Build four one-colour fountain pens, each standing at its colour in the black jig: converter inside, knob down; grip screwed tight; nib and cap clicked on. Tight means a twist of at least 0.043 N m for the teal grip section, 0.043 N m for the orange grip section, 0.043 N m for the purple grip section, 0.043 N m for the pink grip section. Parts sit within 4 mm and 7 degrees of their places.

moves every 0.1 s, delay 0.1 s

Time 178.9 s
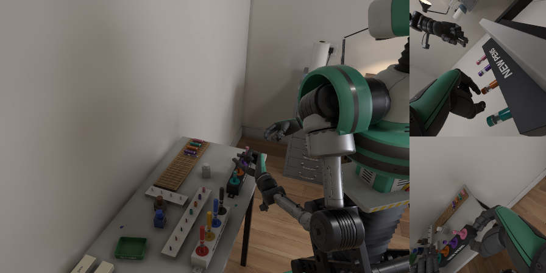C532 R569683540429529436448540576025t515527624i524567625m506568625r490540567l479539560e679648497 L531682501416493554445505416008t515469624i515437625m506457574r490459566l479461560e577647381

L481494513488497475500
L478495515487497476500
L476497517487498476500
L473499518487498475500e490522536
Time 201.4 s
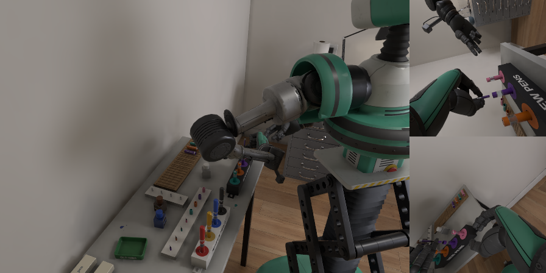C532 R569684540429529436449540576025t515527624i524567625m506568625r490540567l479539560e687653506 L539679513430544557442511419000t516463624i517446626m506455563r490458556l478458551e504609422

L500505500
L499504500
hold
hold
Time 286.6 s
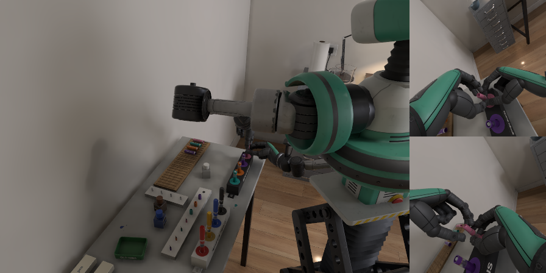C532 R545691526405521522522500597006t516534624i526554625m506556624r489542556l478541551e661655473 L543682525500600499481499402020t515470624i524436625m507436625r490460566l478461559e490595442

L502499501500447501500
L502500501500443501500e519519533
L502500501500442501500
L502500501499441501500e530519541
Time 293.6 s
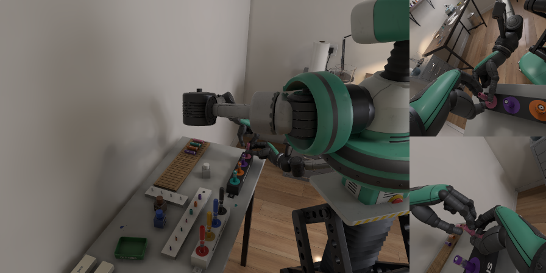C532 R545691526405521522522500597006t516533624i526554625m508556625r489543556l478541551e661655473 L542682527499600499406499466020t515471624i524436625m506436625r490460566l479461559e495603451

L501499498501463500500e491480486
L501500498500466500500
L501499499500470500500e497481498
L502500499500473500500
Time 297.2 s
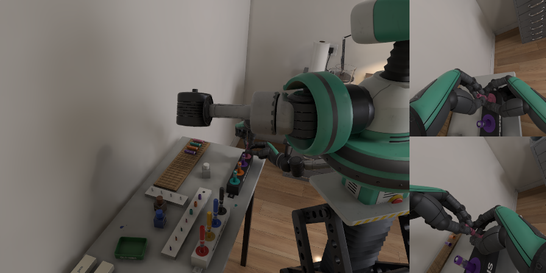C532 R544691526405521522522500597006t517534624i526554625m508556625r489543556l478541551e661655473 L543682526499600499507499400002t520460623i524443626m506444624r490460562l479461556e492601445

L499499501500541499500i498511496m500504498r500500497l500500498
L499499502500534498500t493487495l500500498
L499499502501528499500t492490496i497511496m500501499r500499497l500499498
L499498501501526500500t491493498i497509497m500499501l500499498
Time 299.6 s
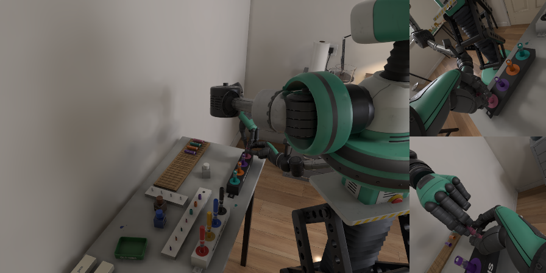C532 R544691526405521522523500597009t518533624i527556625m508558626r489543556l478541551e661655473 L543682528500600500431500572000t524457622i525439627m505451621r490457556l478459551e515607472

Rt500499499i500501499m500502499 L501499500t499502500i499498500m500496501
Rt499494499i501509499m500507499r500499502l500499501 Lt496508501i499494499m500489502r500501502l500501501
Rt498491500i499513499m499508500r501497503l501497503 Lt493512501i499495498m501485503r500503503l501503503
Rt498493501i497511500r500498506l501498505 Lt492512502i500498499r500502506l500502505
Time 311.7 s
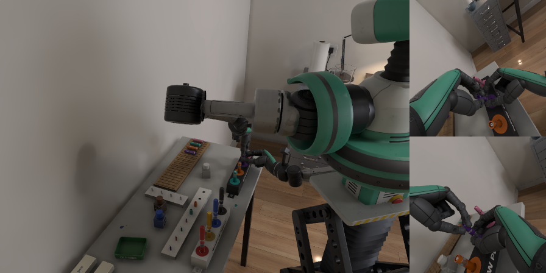C532 R539691512405521522522500597007t515535624i522557626m507557625r490543556l478542551e658657467 L537681513500600499465499406002t514462624i523447625m506444625r490457556l478458551e486590431

L497500502501523500500e503489511
L497500502501522500500e502500507
L498500501500522500500e500511501
L498500502500525500500e500520500
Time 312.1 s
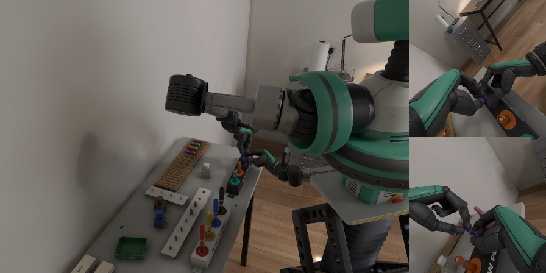C532 R539691512405521522523500597007t515535624i522557626m507557625r490543556l478542551e657657467 L537681513500600500435500424002t514462624i523446625m506444625r490457556l478458551e487586434

L498500502500533500500e502527505
L498500503500541499500e505528512
L499500503500548499500
L499500503501555499500
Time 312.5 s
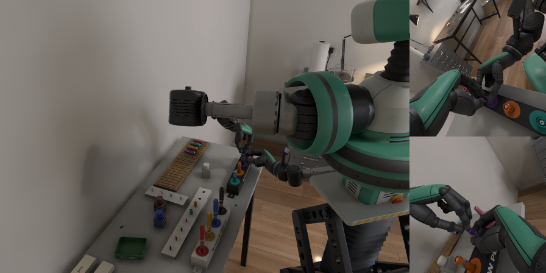C532 R539691512405521522523500597007t515535624i522557626m507558625r490543556l478542551e657657467 L537681514499600499407499464002t514462623i524446625m506444625r490457556l478458551e488595436

Rt501526489i499485494m498486493 L500500504501560499500e521511548
L501500504500562499500e527507553
Re502499503 L501501504500563500500t500487496m500509496e531504552
L502501503500563500500e533503545
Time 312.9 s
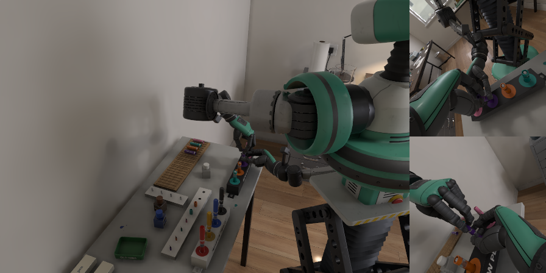C532 R539691512405521522523500597007t515535624i525557626m505557625r490543556l478542551e658657467 L537681514500600500411500545002t514461623i524446625m506443625r490457556l478458551e496600453

L502500502500563500500
L502501501500562501500e530494534
L502501501500558501500
L501501501500549501500e518490518
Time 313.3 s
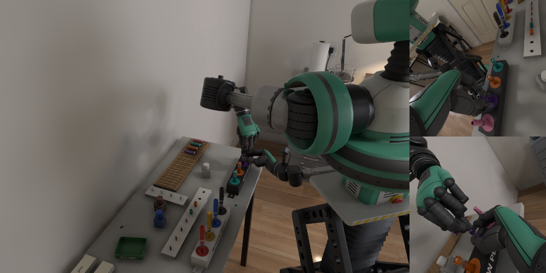C532 R540691512405521522523500597007t515535624i525557626m505557625r490543556l478542551e658657468 L538681515500600500478500598002t514461624i524446625m506443625r490457556l478458551e508600469

L501501501500535500500
L500501500500518500500
hold
L500501501
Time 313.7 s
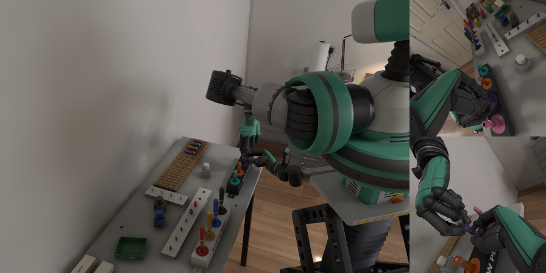C532 R540691512405521522523500597007t515535624i525557626m505557625r490543556l478542551e658657468 L538681515501600500519500598002t514462624i524446625m506443625r490457556l478458551e513597473

hold
Lt500493497i499505498m500505497
L500501500t500499500i500501500m500501500
L500501499500499501500t500501500i500499500m500499500
L500500500500498501500t500502500i500498500m500499500
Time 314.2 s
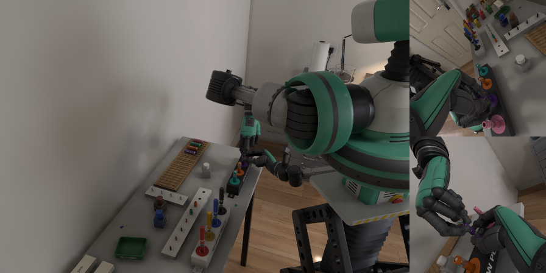C532 R540691512405521522523500597007t515535624i525557626m505557625r490543556l478542551e658657468 L538681514500600500519500598004t514463624i524445626m506442625r490457556l478458551e513597473

L500501500500492500500t500502500i500497500m500498500
L500501501500479500500t500503500i500497500m500498500
L499500501500463500500t500506500i500491500m500493500r500501502l500501501
L499500500500449500500t501506500i500491499m500493499r500502506l501502505e483504484
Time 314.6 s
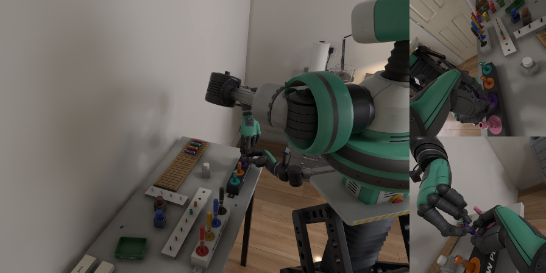C532 R540691512405521522522500597007t515535624i525557626m505557625r490543556l478542551e658657468 L538681515500600500499500600010t514465624i524442626m506439626r490457556l478458551e512598472

L498499500500441500500i499492499r500501505l500501504
L498499500500439500500i500498500m499500500r500501503l501502504
L498499499500438500500i500501500m500502500r500500502l501502503e469499461
L499499498500438500500l501501503
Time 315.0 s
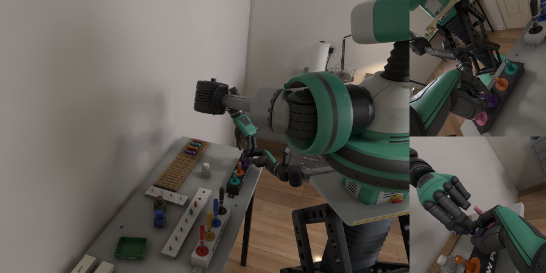C532 R540691512405521522522500597007t515535624i525557626m505557625r490543556l478542551e658657468 L537681515500600500426500567022t515470624i524434625m506434625r490459561l479461556e503600464

Rt503526489i495485493m500487493 L499499498500438500500i500502500r500500502
L499500498500438500500r500500502e474490448
L500499498500441500500l500500501
L501499498501450500500r500500502l500500501
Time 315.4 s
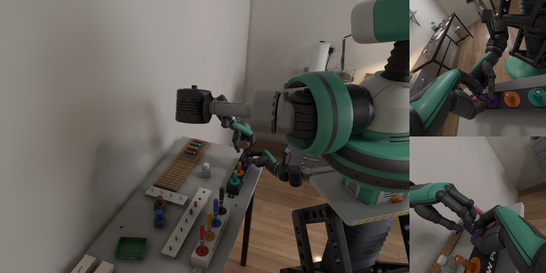C532 R539691512405521522522500597007t515535624i523557625m506557625r490543556l478542551e658657468 L537681514499600499401499485020t515470624i524435625m506435625r490459564l479461558e491598445

L501499498501457500500l500500501e491485473
L501500499500461500500r500501501
L501499499500466500500r500501501
L502500499500470500500e498497490
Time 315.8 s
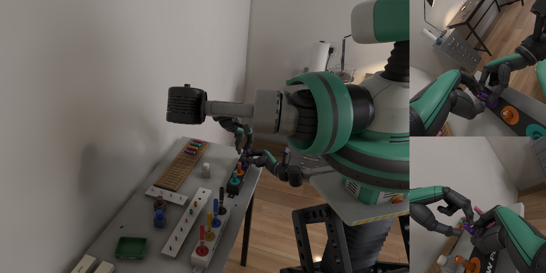C532 R540691512405521522522500597007t515535624i522557625m506557625r490543556l478542551e658657468 L537681514499600499427499431020t515471624i524436625m506435625r490460566l479461559e487592434

L502499499500472500500
L501500498500472500500
L500500499500469500500
L500500500500465500500
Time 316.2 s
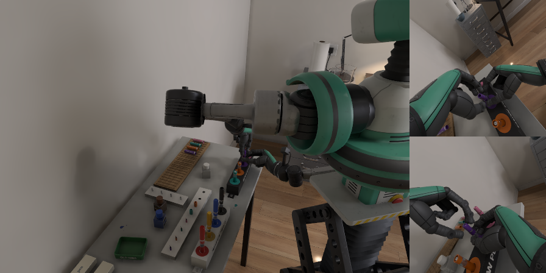C532 R540691512405521522522500597007t515535624i522557625m506557625r490543556l478542551e658657468 L537681513500600499460499408020t515471624i524436625m506435625r491460566l479461559e486592430

L500499501500463501500
L501499501500457501500
L501500501500448501500
L501500501500441501500e513517541
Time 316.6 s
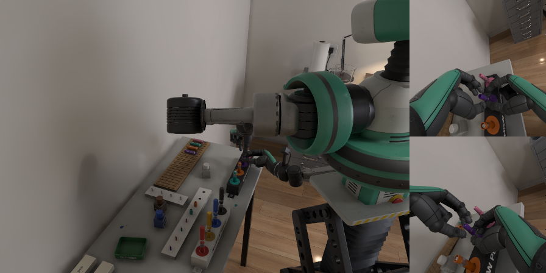C532 R539691512405521522522500597007t515535624i522557625m506557625r490543556l478542551e658657468 L538681513500600499516499401020t515471624i524436625m506435625r491460566l479461559e486598431

L502500501500438501500
L502500501499437501500
L502500501499437501500e529522547
L501500501498443502500
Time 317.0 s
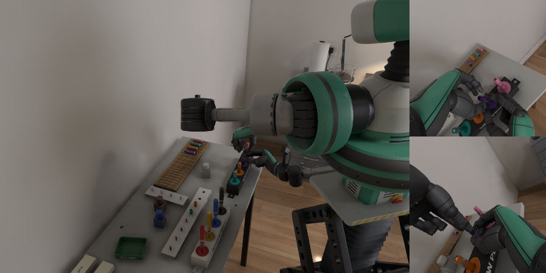C532 R540691512405521522522500597007t515535624i522557625m506557625r490543556l478542551e658657468 L538681513501600501586499449020t515471624i524436625m506435625r491460566l479461559e494606447

L501500501498453501500
L501500500498468501500
L501500499499484501500
Rt501526489m499487494
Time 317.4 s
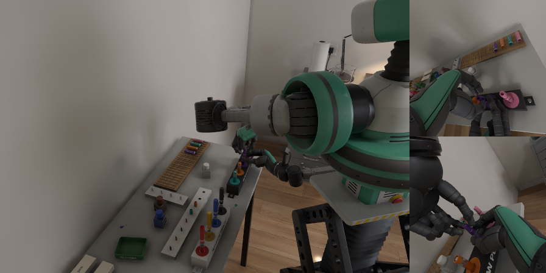C532 R540691512405521522522500597007t515535624i522557625m506557625r490543556l478542551e658657468 L538681514500600500600500506020t515471624i524436625m506435625r491460566l479461559e504613458

hold
hold
L501499501
L502499501
L502499500
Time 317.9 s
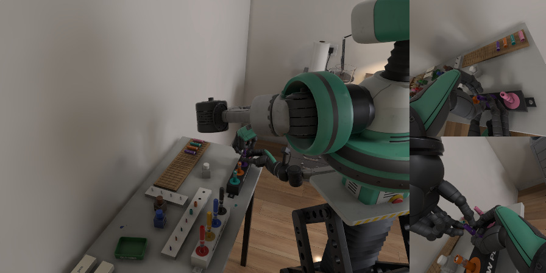C532 R539691512405521522522500597007t514535624i522557625m505557625r490543556l478542551e658657468 L539681513500600500600501507020t515471624i524436625m506435625r491460566l479461559e504614459

L502499500500500499500
hold
hold
hold
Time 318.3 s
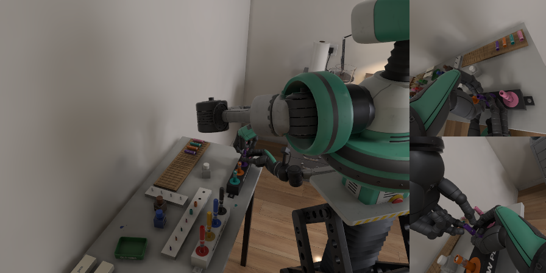C532 R539691512405521522522500597007t514535624i522557625m505557625r490543556l478542551e658657468 L539681514500600500600500507020t515471624i524436625m506435625r491460566l479461559e505614459

L500500500500501500500t500496500i500504500m500504500
hold
L500500500500501500500t500496500i500504500m500504500
L500500500500501500500t500496500i500504500m500504500
Li500504500m500504500
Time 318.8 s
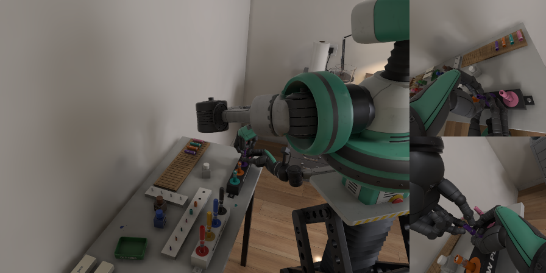C532 R540691512405521522522500597007t514535624i522557625m505557625r490543556l478542551e658657468 L539681514500600500600500506012t515466624i524440625m506439625r491460566l479461559e505614459

L500500500500504500500t500497500i500504500m500499500
R500500500 L500500500500515500500t500496500i500505500m500499500e493491496
L500500499501529500500i500502500
L499499499501543500500t500496500i499499500
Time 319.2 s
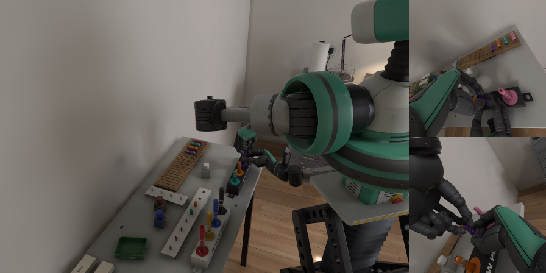C532 R540691512405521522522500597007t514535624i522557625m505557625r490543556l478542551e658657468 L539681514500600500600500491006t515463624i524444626m506439625r491460566l479461559e503612459

L499500498500553499500t500497499i499502499m500502499
L498500498500558499500t501491497i499506498m500505498r500500498l500499498e473477460
L498499499501559499500t501485494i498509497m499508497r500500497l501500497
L498499500501559499500t500485494l501500497
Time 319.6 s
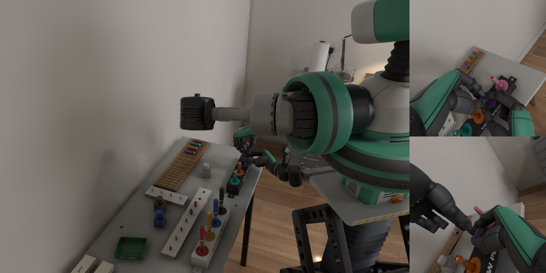C532 R539691512405521522522500597007t514535624i522557625m505557625r490543556l478542551e658657468 L539681513500600499567499426003t517461624i524446625m506441625r491460565l479461558e494605447

L498499500501558499500t500485494m500508497r500500497l501499497
L498499500501553499500t499486494r500500497l500500498e490482468
L498499501501547499500t498487495l500500498e494479483
L498499502501541499500r499500497l500500498
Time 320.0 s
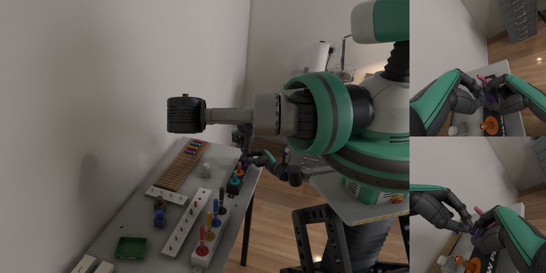C532 R539691512405521522522500597007t514535624i522557625m505557625r490543556l478542551e658657468 L539681513500600499495499400000t518459623i523448624m506441625r491460561l479461555e487598431

L498499502501534499500
L498499502501529499500r500499497l500499498
L498499502501526499500
L498499503500526499500
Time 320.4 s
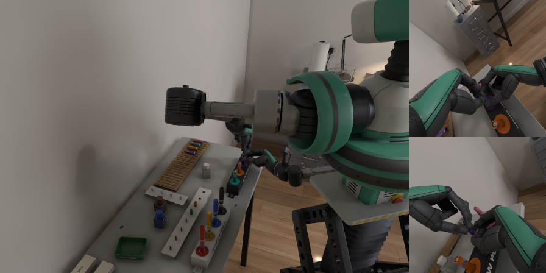C532 R539691512405521522523500597007t515535624i522557626m505557625r490543556l478542551e658657468 L538681513499600500449499414000t517460624i523448624m507441625r490460558l479460553e486591431

L498499503500528500500t497487495i500504499m499509496r500499499l500499499e501507505
L499498503500531500500e502520504
L499498503501533499500e503524505
Rt501525489i498483493 L500498503501537498500t496487494r499499499l500499499e506523514
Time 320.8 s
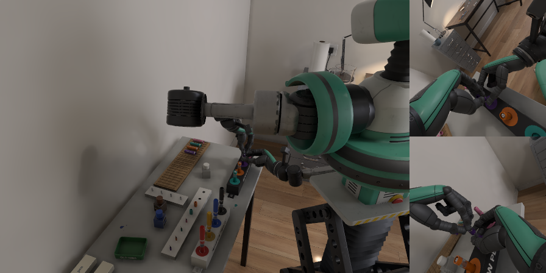C532 R539691512405521522523500597007t515535624i522557626m505557625r490543556l478542551e658657468 L538681513499600499419499441000t517460624i524449625m506441625r490459557l478459551e487594433

L500499504500546499500
L501499504500554499500
L502498504500559499500
L503498504500560499500e526507550
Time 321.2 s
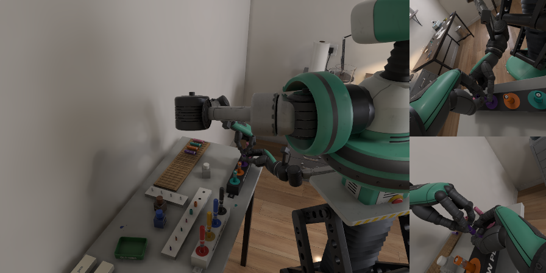C532 R539691512405521522523500597007t515535624i524557626m505558625r490543556l478542551e658657468 L537681513499600500400499505000t517460623i524449625m506441625r490458556l478458551e491601442

L503499504500560499500e529501549
L504498503500559499500
L505499503500559500500e530497540
L505499502500557500500t495487495i499503499r500499499e528494534
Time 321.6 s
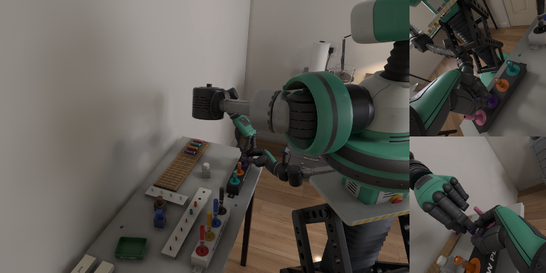C532 R540691512405521522523500597007t515535624i524557626m505558625r490543556l478542551e658657468 L538681514500600501437500578000t517460623i524449625m506441625r490458556l478458551e502603461

L505498502500549500500e522494525
L505498501499536500500e515496515
L504499501499520500500
hold
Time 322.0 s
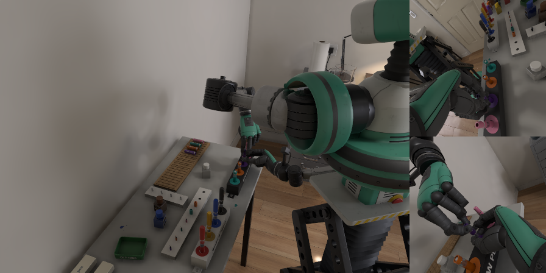C532 R540691512405521522522500597007t514535624i524557625m505557625r490543556l478542551e658657468 L538681514500600500494500600000t515459623i524448625m506441625r490457556l478458550e510601470

hold
L504499500500499500500t497489496
Lt499495498i499501499m500504498
Lt500501500i500499500m500499500
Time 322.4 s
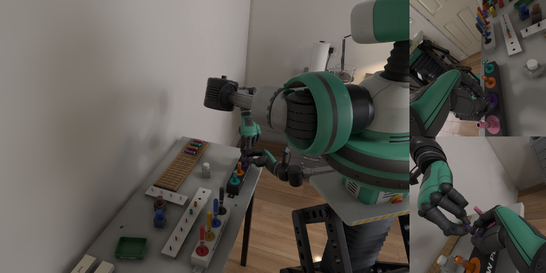C532 R540691512405521522522500597007t514535624i524557625m505557625r490543556l478542551e658657468 L538681515500600500496500600000t515459623i524449625m506440625r490457555l478458550e511601471

L504499500500498500500
Lt499502500i500498500m500499500
L503499500t499502500i500498500m500498500
L503499500500499499500t499504500i500496500m500496500
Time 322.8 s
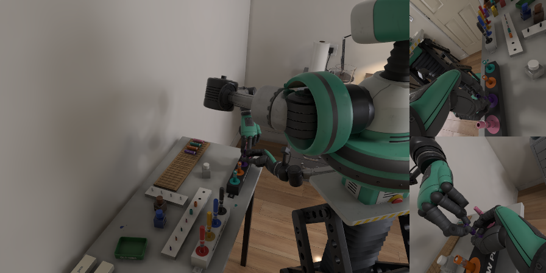C532 R540691512405521522522500597007t514535624i524557625m505557625r490543556l478542551e658657468 L538681515499600500494500600004t516461623i524446625m506438626r490457555l478458550e511601471

L503499500500496499500t500507501i500489500m500494500r500501504l500502504
L503499500500484500500t500507501i500488500m500497500l500501503
L502499500499471500500i499489500m500500499r500502507l501502506
L499500500499456500500t500503500i499495500m500503500r500501503l501501502e484503483
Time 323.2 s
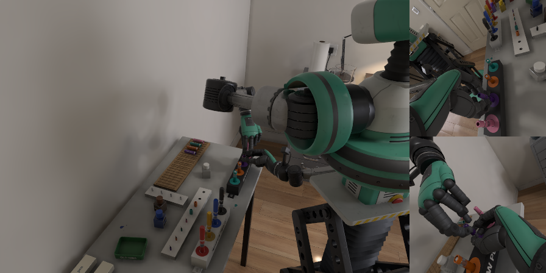C532 R540691512405521522522500597007t514535624i524556625m505557625r490543556l478542551e658657468 L539681515500600500480499598019t515468624i524435625m506433626r490458559l478459553e510601470

L498500500500447500500i499501500m500502500r500500502l501502503
L498499500500442500500i500504500r500500502l501501503
L498499499500441500500l500500504e471498459
L498499499500440500500r500500502l500500502
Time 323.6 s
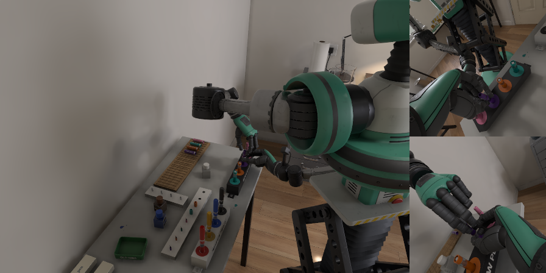C532 R540691512405521522522500597007t514535624i524556625m505557625r490543556l478542551e658657468 L538681515499600500419500558020t515470624i524435625m506435625r490459563l479461558e502603460

L499499498500440500500r500500502l500500501
L500500498500440499500e477491452
L500499498500442499500
L501499498500451499500
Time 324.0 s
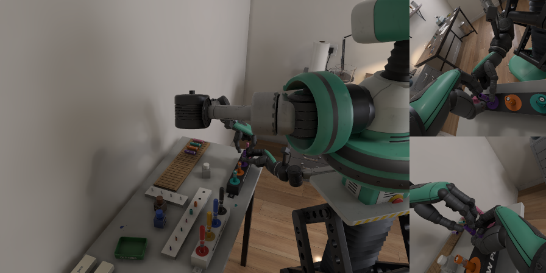C532 R539691512405521522522500597007t514535624i524556625m505557625r490543556l478542551e658657468 L538681514499600499402499478020t515470624i524436625m506435625r490459565l479461559e490600442

L501499498501460500500
L501499499501465500500
L501499499500467500500
L501499499499468500500
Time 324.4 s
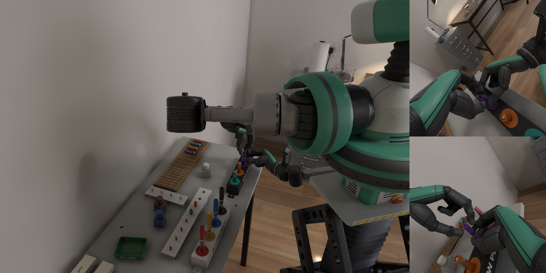C532 R540691512405521522522500597007t514535624i524556625m505557625r490543556l478542551e658657468 L538681514500600500430500428020t515470624i524436625m506435625r490459565l479461559e486597431

L501500499500469500500
L501500500500469500500
Rt503526490m500487493 L501500500500465500500
L500500500500460501500
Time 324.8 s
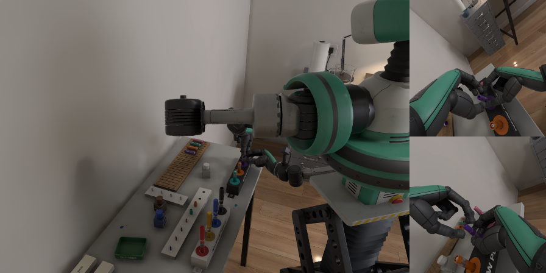C532 R540691512405521522522500597007t514535624i524556625m505557625r490543556l478542551e658657468 L538681513500600499467499405020t515470624i524436625m506435625r490459565l479461559e486597427

L501500501500456501500
L501500501500450501500
L501500501500444501500e512519536
L501500501500441501500
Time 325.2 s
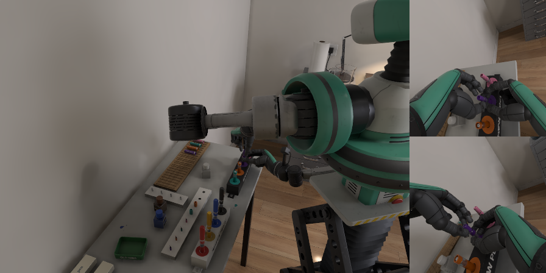C532 R540691512405521522522500597007t514534624i524556625m506557625r490543556l478542551e658657468 L539681513501600500532500405020t515470624i524436625m506435625r490459565l479461559e487603431

L501500501499440501500
L502500500498440501500e528524546
L502500501498442501500
L502500501498450501500
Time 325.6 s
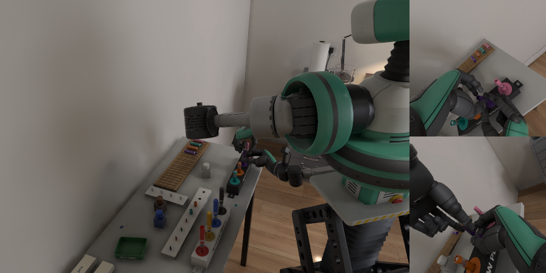C532 R540691512405521522522500597007t514534624i524556625m506557624r490543556l478542551e658657468 L539681513501600501592499461020t515470624i524436625m506435625r490459565l479461559e496612448

L501500500498461501500
L501500500499478501500
hold
L500500499
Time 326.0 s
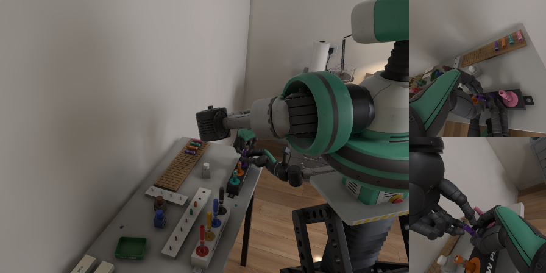C532 R540691512405521522522500597007t514534624i524556625m506557624r490543556l478542551e658657468 L540681514500600500600500507020t515470624i524436625m506435625r490459565l479461559e505619457

L500500499500500500500
L500500500
Lt500498500i500502500m500503500e499496502
L499500499t500496500i500504500m500505500
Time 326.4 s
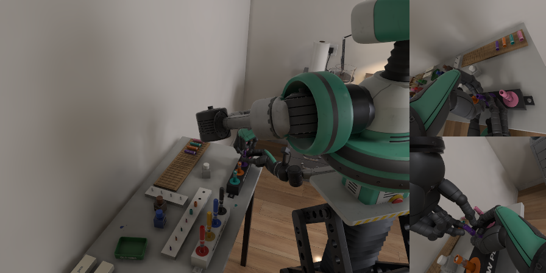C532 R540691512405521522522500597007t514534624i524556625m506557624r490543556l478542551e658657468 L540681513500600500600500507020t515470624i524436625m506435625r490459565l479461559e505619457

L499500498m500505500
L499500498499501500500t500496500i500504500m500505500
Rt503527489i496484493m500488495 Lt500496500i500504500m500505500
L500499500500502500500i500504500m500506499
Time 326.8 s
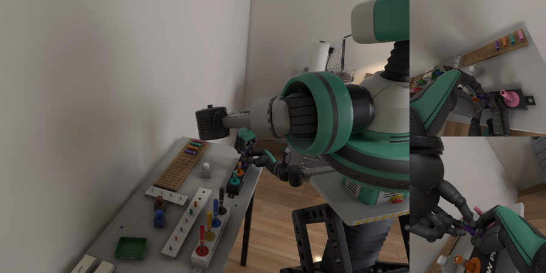C532 R540691512405521522522500597007t514534624i524556625m506557624r490543556l478542551e658657468 L539681513500600500600500506010t515466624i524440625m506441626r490459565l479461559e505618457

L500499500500504500500t500496500i500504500m500501499
L500500499500515500500t500496500
L500500499500528499500t500497499i499501500m500503499
L499500499501543499500t501491497i499504498m500507498r500500498l500499498
